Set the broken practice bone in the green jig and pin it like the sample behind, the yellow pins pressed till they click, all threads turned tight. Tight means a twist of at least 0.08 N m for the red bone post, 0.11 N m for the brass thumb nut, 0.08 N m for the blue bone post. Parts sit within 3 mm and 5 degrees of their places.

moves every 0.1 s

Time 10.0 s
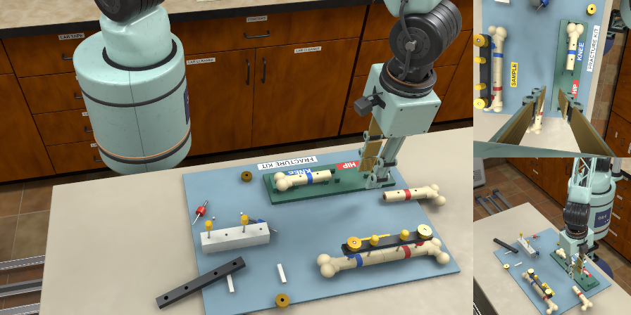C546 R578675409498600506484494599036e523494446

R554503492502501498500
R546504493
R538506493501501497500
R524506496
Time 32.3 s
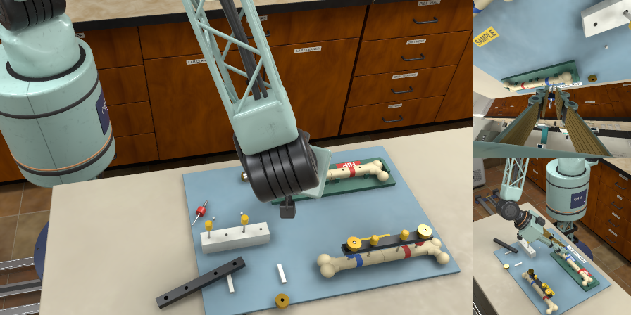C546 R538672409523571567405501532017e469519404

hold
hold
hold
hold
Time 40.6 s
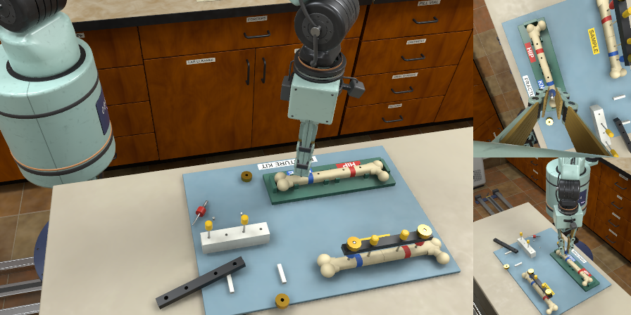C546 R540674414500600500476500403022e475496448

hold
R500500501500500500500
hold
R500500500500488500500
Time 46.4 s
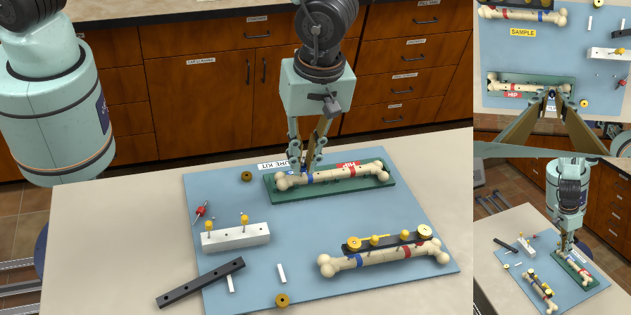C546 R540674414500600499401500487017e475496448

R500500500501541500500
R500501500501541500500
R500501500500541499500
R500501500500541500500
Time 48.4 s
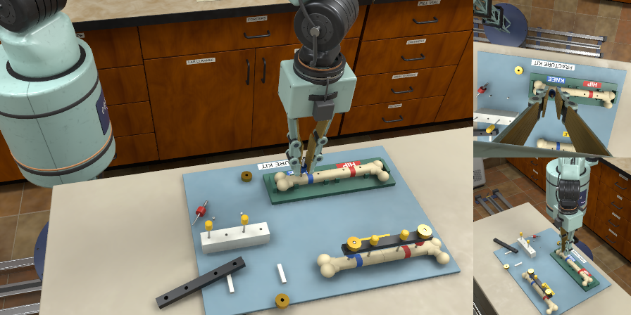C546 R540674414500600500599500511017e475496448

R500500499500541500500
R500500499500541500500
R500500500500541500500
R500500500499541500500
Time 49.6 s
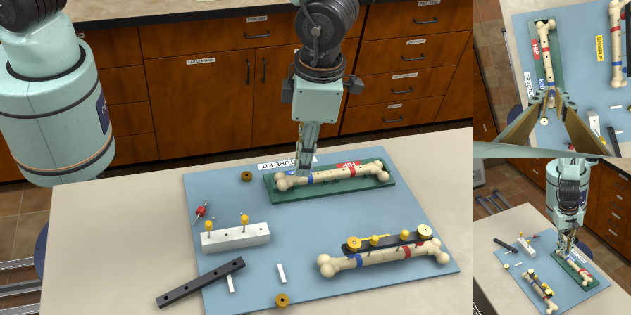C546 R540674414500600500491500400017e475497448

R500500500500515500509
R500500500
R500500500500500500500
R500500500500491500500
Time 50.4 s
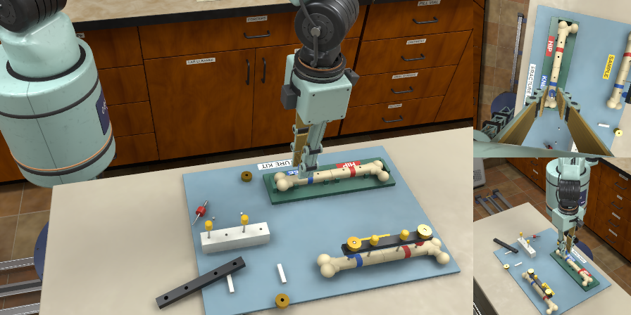C546 R540674414500600500532500405026e475497448

R500500500500459500500
R500500500500459500500
R500500500500458500500
R500500500500458500500
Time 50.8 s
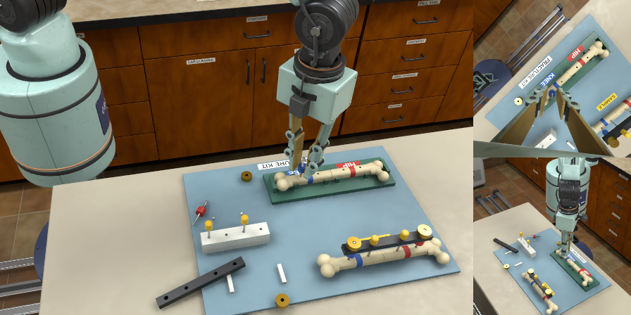C546 R540674414500600500577500436026e475497448

R500500500500459500500
R500500500500459500500
R500500500500459500500
R500500500500459500500
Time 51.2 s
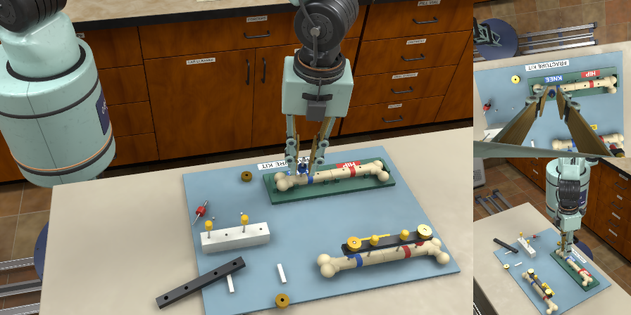C546 R540674414500600500600500500026e475496448

R500500500500459500500
R500500500500459500500
R500500500500459500500
R500500500500460500500
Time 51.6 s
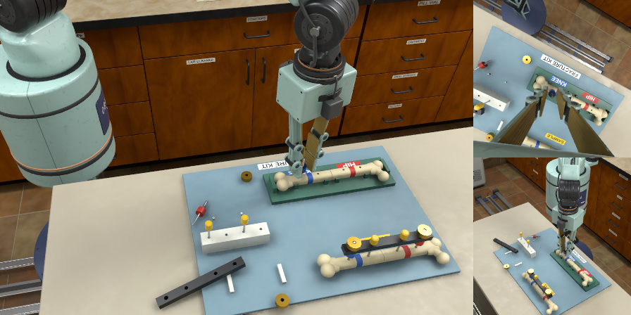C546 R540674414500600500582500558026e475496448

R500500500500459500500
R500500500500459500500
R500500500500459500500
R500500500500459500500
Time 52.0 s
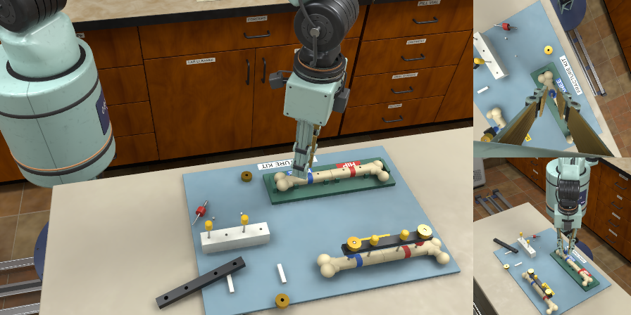C546 R540674414500600500533500594026e475497448

R500501500500459500500
R500500500500459500500
R500500500500459500500
R500500500500459500500
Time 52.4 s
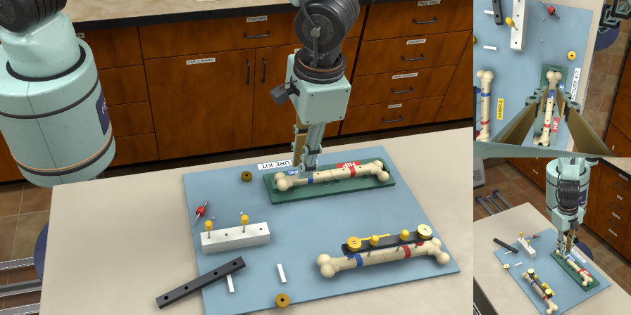C546 R540674414500600501472499596026e475497448

R500500500500459500500
R500500500500459500500
R500500500500459500500
R500500500500459500500
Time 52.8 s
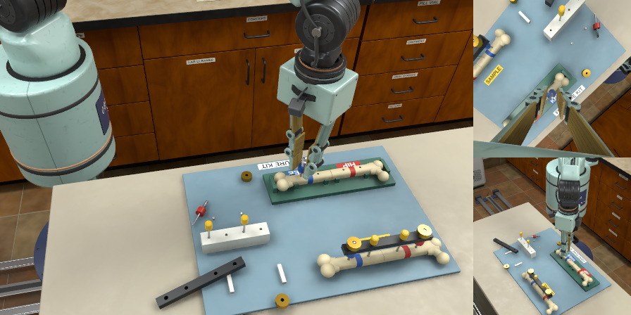C546 R540675414500600500422499562026e476497448

R500500500500459500500
R500500500500459499500
R500500500500459499500
R500500500500459500500
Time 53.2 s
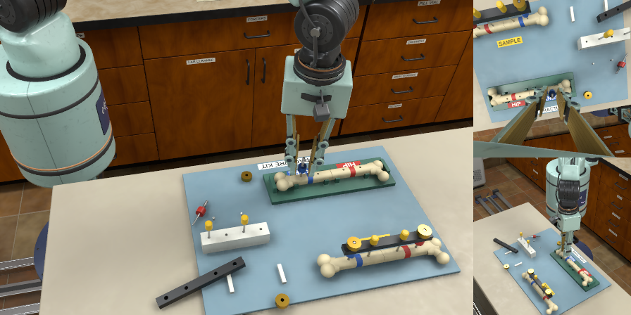C546 R540675414500600500401500513026e475497448

R500500500500459500500
R500500500500459500500
R500500500500459500500
R500500500500459500500
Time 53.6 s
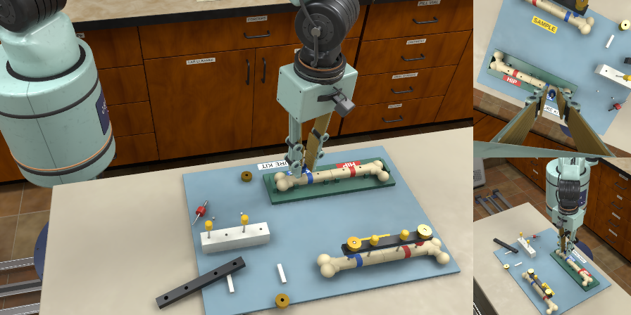C546 R540675414500600500416500446027e476497448

R500501500500462500500
R500500500500476500500
hold
hold
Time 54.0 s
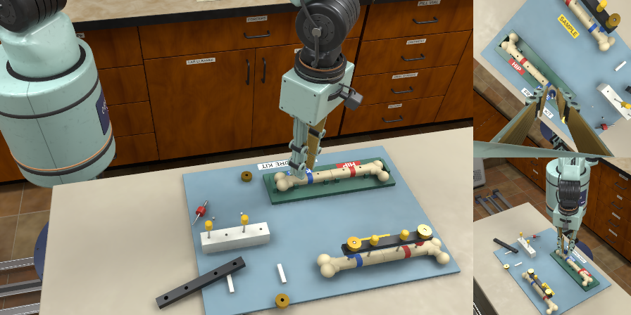C546 R540675414500600500435500424027e476497448

R499500500500500500483
hold
R500500500
hold
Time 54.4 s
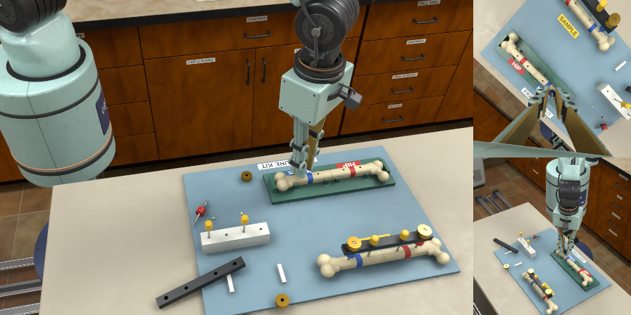C546 R540675414500600500435500424017e476497448

hold
hold
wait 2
R500500500500518500500
R500500500500535500500
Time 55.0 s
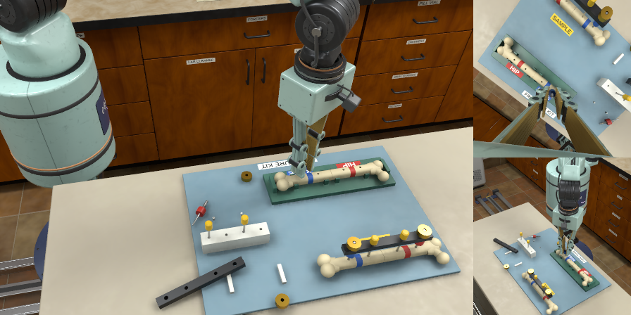C546 R540675414500600500422500437017e476497448

R500500500500541500500
R500500500500541500500
R500500500500541500500
R500500500500541500500
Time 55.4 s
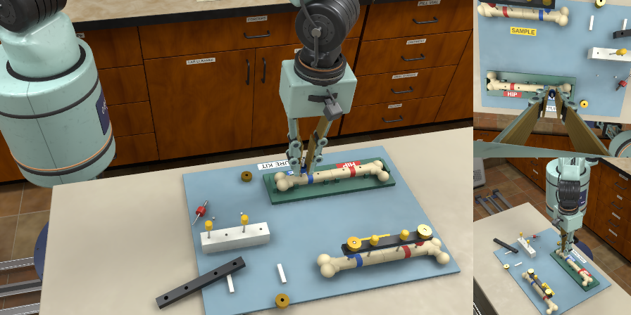C546 R540675414500600500400500493017e476497448

R500500500500541500500
R500500500500541500500
R500500500500541500500
R500500500500542500500
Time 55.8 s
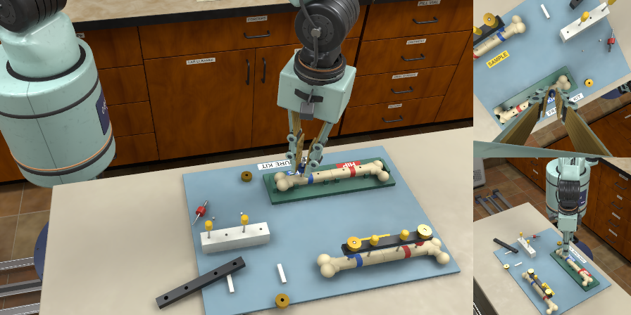C546 R540675414500600500411500546017e476497448

R500500500500542500500
R500500500500541500500
R500500500500541500500
R500500500500541500500
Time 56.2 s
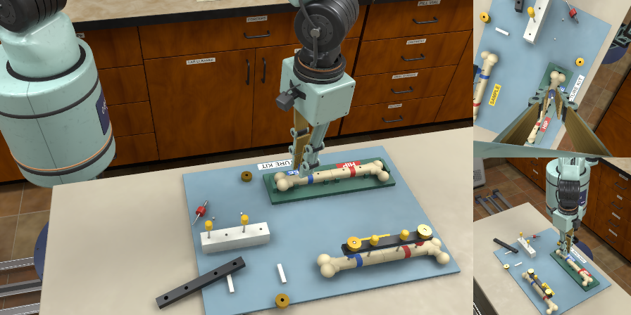C546 R540675414500600500462500592017e476497448

R500500500500541500500
R500500500500541500500
R500500500500541500500
R500500500500541500500
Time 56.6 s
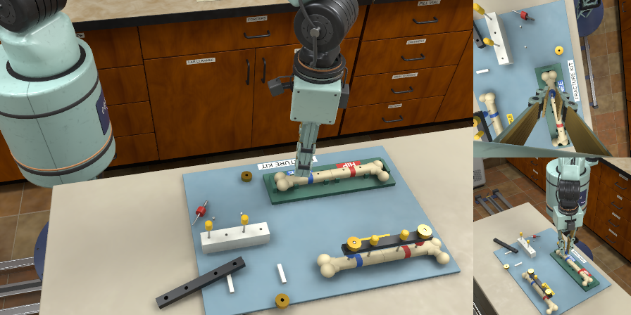C546 R540675414500600500522500598017e476497448

R500500500500541500500
R500500500500541500500
R500500500500541500500
R500500500500542500500
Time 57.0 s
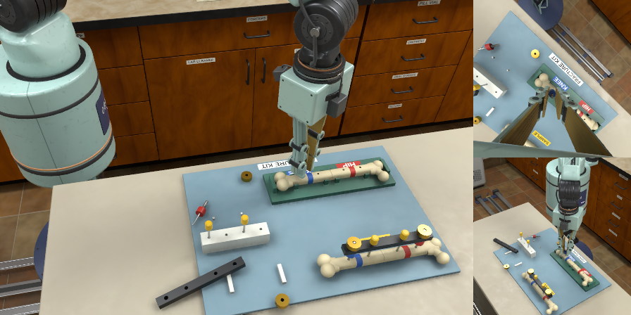C546 R540675414500600500575500567017e476497448

R500500500500541500500
R500500500500541500500
R500500500500541500500
R500500500500542500500
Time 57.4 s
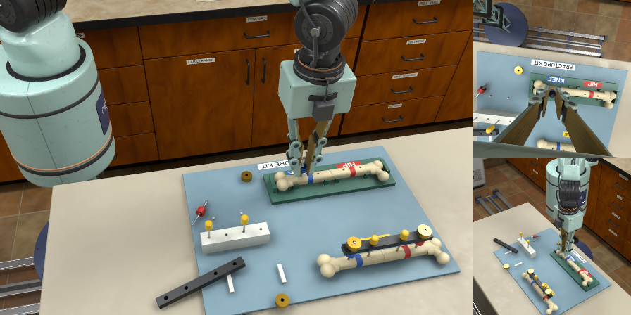C546 R540675414500600500599500511017e476497448

R500500500500541500500
R500500500500541500500
R500500500500541500500
R500500499500541500500
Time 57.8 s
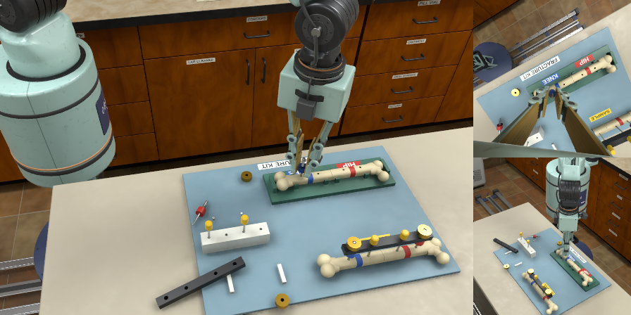C546 R540675414500600500587500451017e476497448

R500500499500541500500
R500500500500541500500
R500500500500542500500
R500500500500542500500
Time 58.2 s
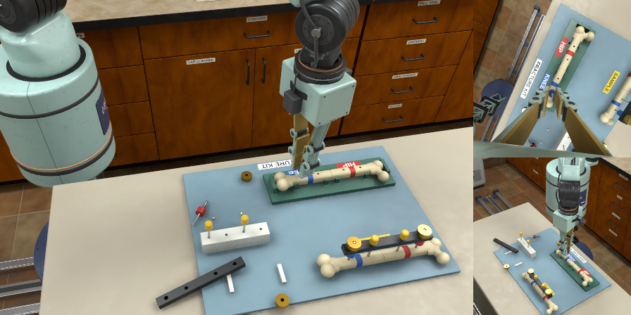C546 R540675414500600500542500409017e476497448

R500500500500541500500
R500500500499541500500
R500500500499541500500
R500500500500532500510
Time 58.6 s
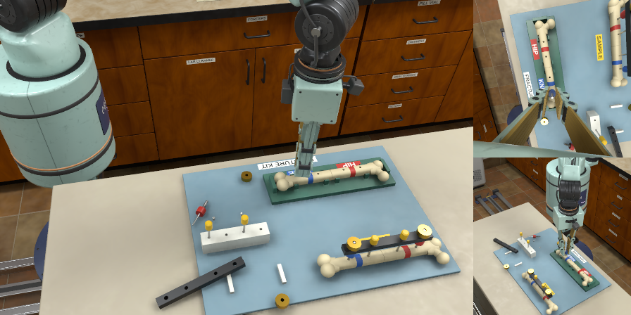C546 R540675414500600500483500401017e476497448

R500500500500516500509
R500500500500504500500
hold
R500500499500490500500
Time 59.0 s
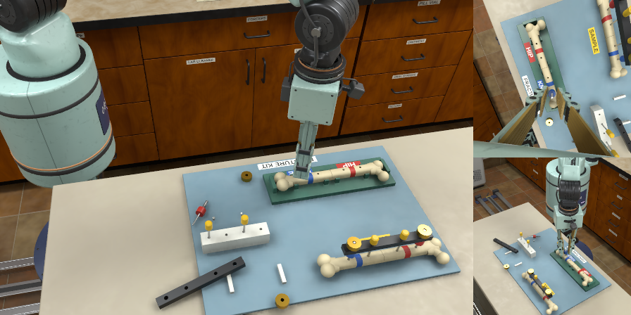C546 R540675414500600500476500403026e476497448

R500500500500474500500
R500500500500463500500
R500500500500459500500
R500500500500459500500
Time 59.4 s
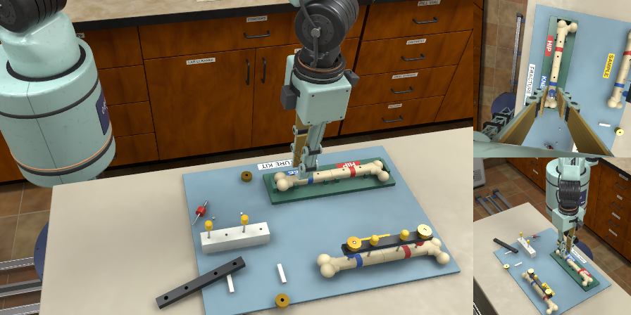C546 R540675414500600500523500403026e476497448

R500500500500459500500
R500500500500459500500
R500500500500460500500
R500500500500460500500
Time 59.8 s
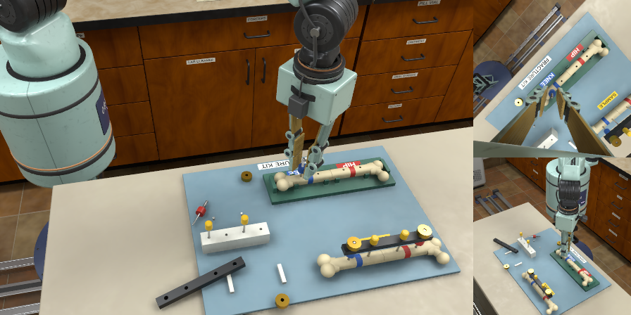C546 R540675414500600500579500439026e476497448

R500500500500459500500
R500500500500459500500
R500500500500459500500
R500500500500460500500
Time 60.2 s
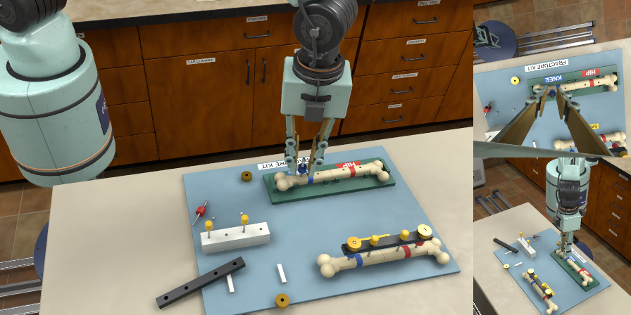C546 R540675414500600500600500497026e476497448

R500500500500460500500
R500500500500460500500
R500500500500459500500
R500500500500459500500
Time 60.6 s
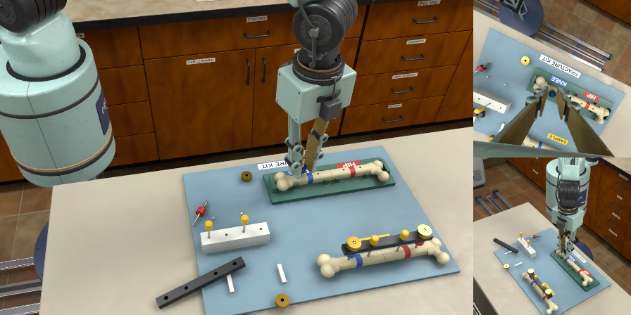C546 R540675414501600500584499555026e475497448

R500500500500460500500
R500500500500460500500
R500500500500459500500
R500500500500459500500
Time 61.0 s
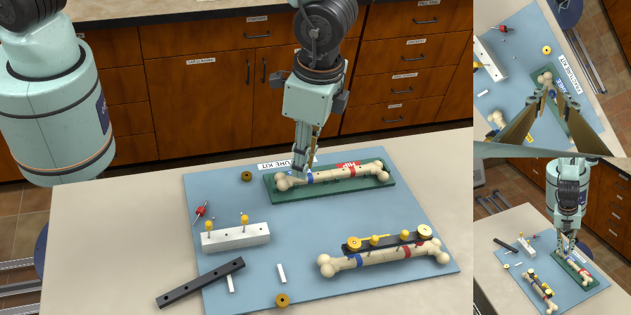C546 R540675414500600501537499593026e475497447

R500500500499459500500
R500500500499459500500
R500500500500460500500
R500500500500460500500
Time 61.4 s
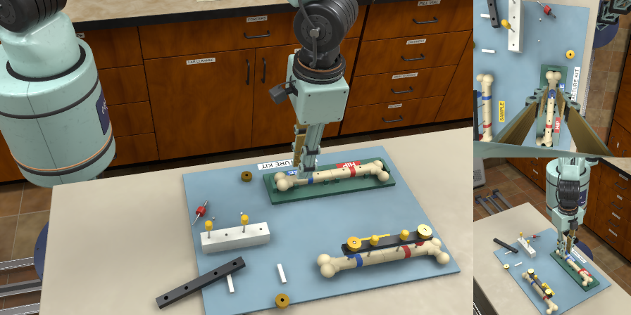C546 R540675414500600500478500597026e476497448

R500500500500459500500
R500500501500459500500
R500500500500460500500
R500500500500460500500
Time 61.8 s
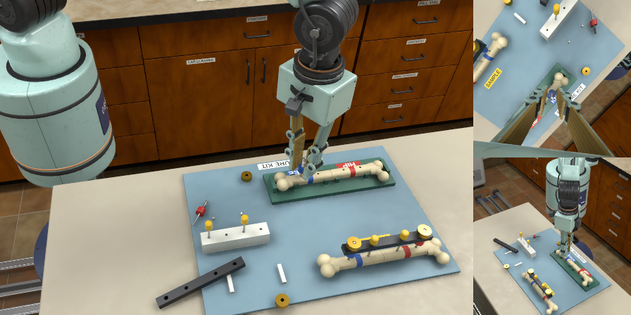C546 R540675414500600500426500567026e476497448

R500500500500459500500
R500500500500459500500
R500500500500460500500
R500500500500463500500
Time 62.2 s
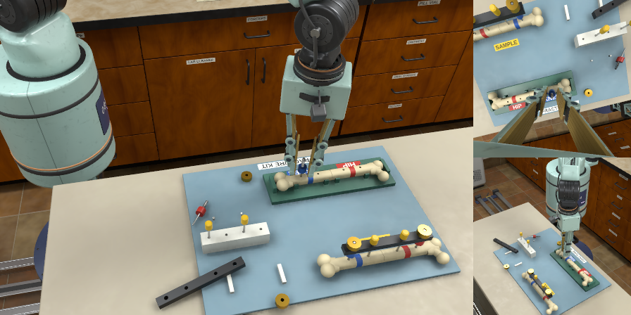C546 R540675414500600500402500520026e476497448

R500500500500476500500
R500500500
hold
R500500500500501500483
R500500500
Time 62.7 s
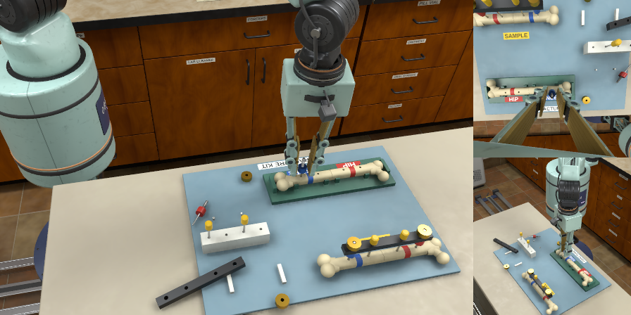C546 R540675414500600500400500499026e476497448

hold
hold
hold
hold
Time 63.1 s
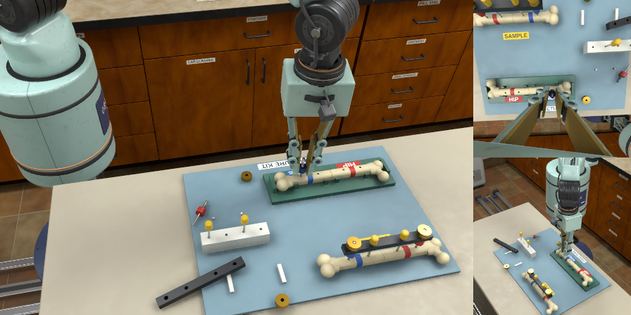C546 R540675414500600500400500499017e476497448

hold
hold
R500500500500516500500
R500500500500533500500
R500500500500540500500
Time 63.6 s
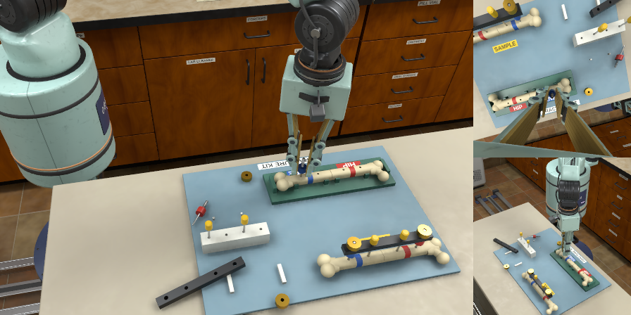C546 R540675414500600500405500530017e476497448

R500500500500540500500
R500500500500540500500
R500500500500540500500
R500500500500540500500
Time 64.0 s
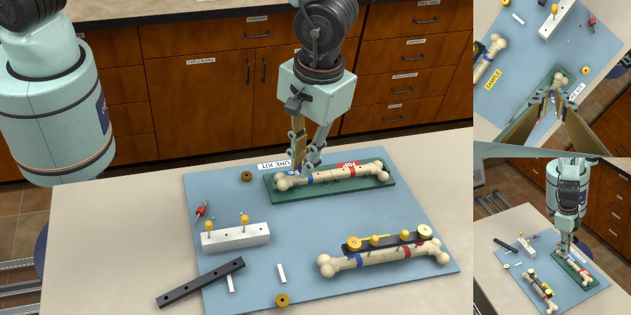C546 R540675414500600500438500579017e476497448

R500500500500541500500
R500500500500541500500
R500500500500540500500
R500500500500540500500
